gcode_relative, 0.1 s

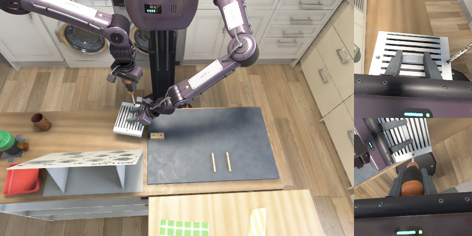R 334 -143 240, 0 -1 -100, -41 -91 1, 29. L 401 -155 103, -16 -76 -63, -98 21 0, 39. Base. Camera 916 -11 1000, -48 6 -87, 6 100 4

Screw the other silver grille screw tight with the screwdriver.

T1 G91 G1 X0.0 Y0.0 Z0.0 A0.1 B-0.2 C-11.5 S0.2
T2 G91 G1 X0.0 Y0.0 Z0.0 A0.0 B0.0 C0.0 S29.6
